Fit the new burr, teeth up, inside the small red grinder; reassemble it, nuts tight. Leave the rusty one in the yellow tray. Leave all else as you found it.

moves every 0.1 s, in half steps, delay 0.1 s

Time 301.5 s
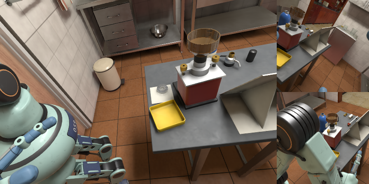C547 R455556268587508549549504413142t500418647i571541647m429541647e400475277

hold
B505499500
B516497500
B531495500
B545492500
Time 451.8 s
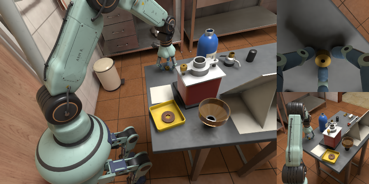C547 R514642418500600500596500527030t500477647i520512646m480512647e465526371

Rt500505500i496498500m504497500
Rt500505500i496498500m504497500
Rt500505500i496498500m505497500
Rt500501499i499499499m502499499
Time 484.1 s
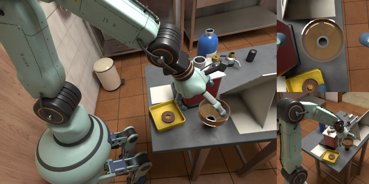C547 R534604324547588498452523415124t500430647i561535647m439535647e435499336

R508514499t500508501i489494502m511494502
R512524500t500503500i495498501m504498501
R518534499500500498500t500509501i488493501m511493501
R520538500t500498499i505503499m496502499
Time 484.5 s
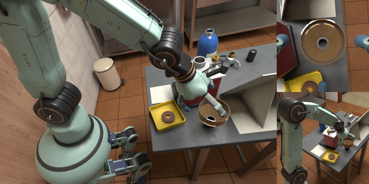C547 R536608324547588498452523415111t500435647i554531648m445532648e440501336

R520538500
R518536499t500495499
R518536499m497502499
R518534499
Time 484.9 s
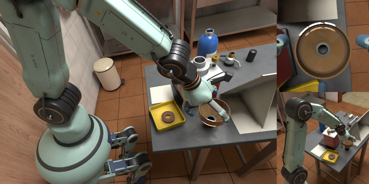C547 R540617324547588498452524415117t500433647i558533647m442533647e448504335

R518530499
R512524500
R506516501
R502506500
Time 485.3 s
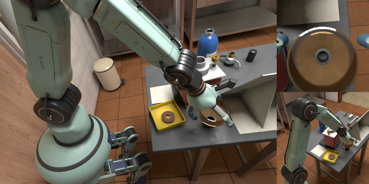C547 R543623324547588498452524415118t500433647i558534647m442533647e454507335

hold
hold
Rt500507500i497498500m504498500
hold
Ri497498500m504498500
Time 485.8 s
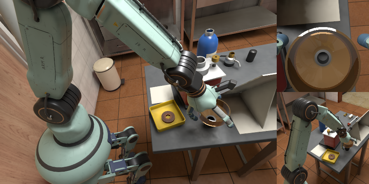C547 R544623324547588498452524415114t500436647i557533647m443533647e454507335

Ri497498500m504498500
Ri496498500m504498500
Rm504498500
Rt500501500i496498500m504497500
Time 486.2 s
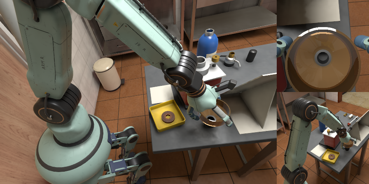C547 R544623324547588498452524415104t500440647i553531647m448530647e454507335

Rt500502500i496498500m504497500
Rt500503500i496498500m504497500
Rt500503500i496498500m504498500
Rt500503500i496498500m505498500
Rt500500501i496497500m501500500
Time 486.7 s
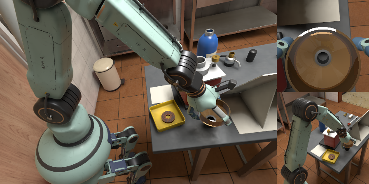C547 R544623324547588498452524415095t500443647i548528647m453527647e454507335

Rt500503500i495497500m506497500
Rt500512499i484490498m517490498
Rt500522498i474485496m527484495
Rt500522497i471483494m529483493
Rt500521498
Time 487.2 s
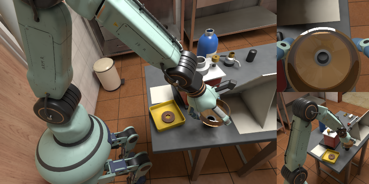C547 R544623324547588498452524415091t500445646i547528647m455526647e454507335

hold
hold
R500496500
R500488500
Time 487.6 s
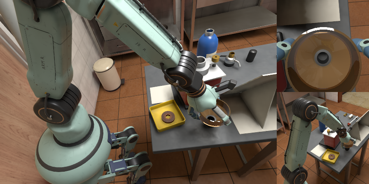C547 R544623324547588498452524415091t500446646i546528647m455526647e454507335

R500474500
R500460502
R501440508500498500500
R499424516500496502500
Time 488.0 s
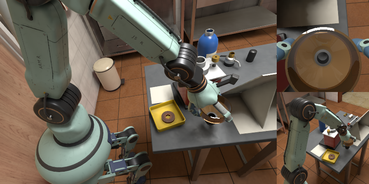C547 R544616324547588498453524415091t500446646i546528647m455526647e451505335

R498416524500494502500
R499408530500494500500
R498404536500492500500
R497406540500490500500
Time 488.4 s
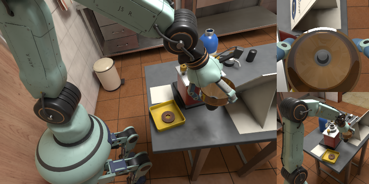C547 R543594331547588500457523413091t500446646i546528647m455526647e437500337

R496408542500490500500
R496406544500490500500
R495414550500490500500
R496424556502488500500
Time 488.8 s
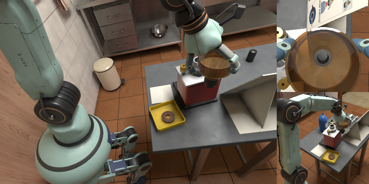C547 R542574341547588504464523410091t500446646i546528647m455526647e429498337

R494440566502484500500
R493456572500484500500
R493478570500484500500
R495498562502486500500
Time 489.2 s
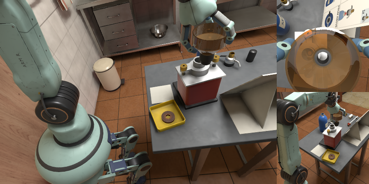C547 R540565355546588508473523407091t500446646i546528647m455526647e427498337

R495510548502490500500
R497514530500494500500
R498514514500496500500
R499510504i472482494m528485493
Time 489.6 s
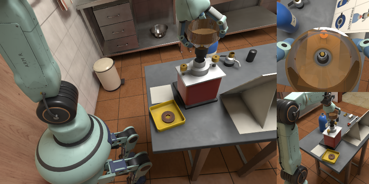C547 R539567364545588511479523405091t500446646i546528647m455526647e428498337

hold
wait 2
R500502500
R498506498
R498514498
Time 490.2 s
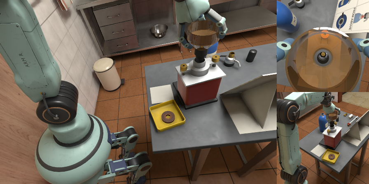C547 R539568364545588512480523405091t500446646i547528647m456526646e428498337

R498520500
R500522500
R500522500
R500524500
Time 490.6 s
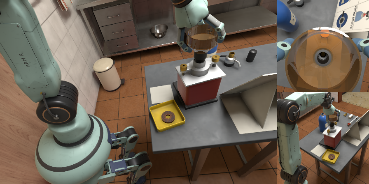C547 R539572364545588512480523405090t500446646i547527646m456526646e429498337

R500526500
R500522500
R502518500
Ri471484495m526484495
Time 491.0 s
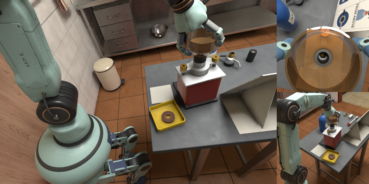C547 R539575364546588512480523405090t500446646i548527646m457526646e429498337

hold
hold
R500506498t500510500i485492499m513492499
R500500498t500499500i500499500m501500500
R502500500t500498500i502501500m499501500
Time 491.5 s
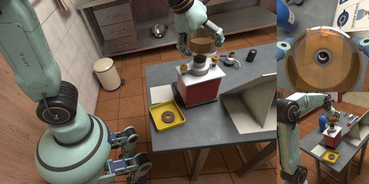C547 R539575364545588512480523405092t500444646i548527647m456526646e429498337

R500500500t500496500i503502500m497502500
R496494499t500491500i508505500m489506500
R492484497t500483500i515509500m482510500
R483468495t500488500i510506500m486507500
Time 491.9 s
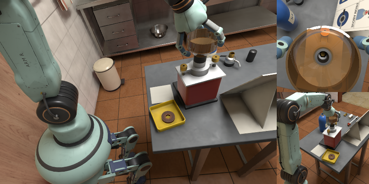C547 R538574363545588512480523405106t500438646i554530647m450530647e429498337

R475454493t500495500i504503500m493503500
R467440492
R465434492
R467438492
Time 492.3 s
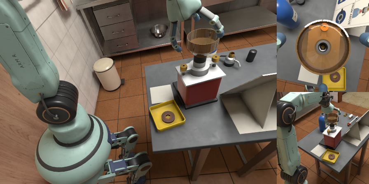C547 R531561361546588512480523405125t500429646i561535647m439535647e419497335

R473448493
R481464494
R488478498
R496490499
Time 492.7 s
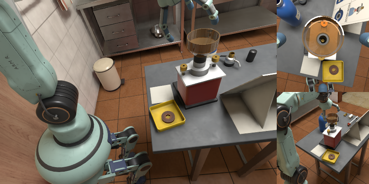C547 R527553360545588512480523405125t500429646i561535647m439535647e414496334

R498496500
hold
hold
hold
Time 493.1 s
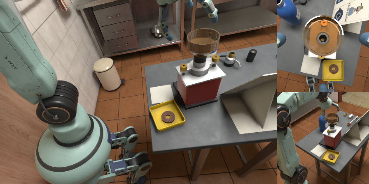C547 R526552360545588512480523405125t500429646i561535647m439535647e414496334

hold
hold
hold
hold
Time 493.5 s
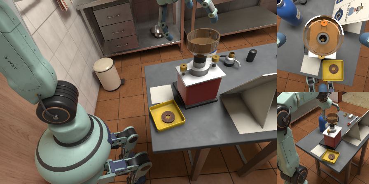C547 R526553360545588512480523405125t500429646i561535647m439535647e414496334

hold
hold
hold
hold
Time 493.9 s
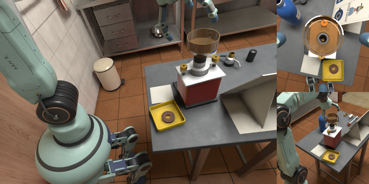C547 R526553360545588512480523405125t500429646i561535647m439535647e414496334

done
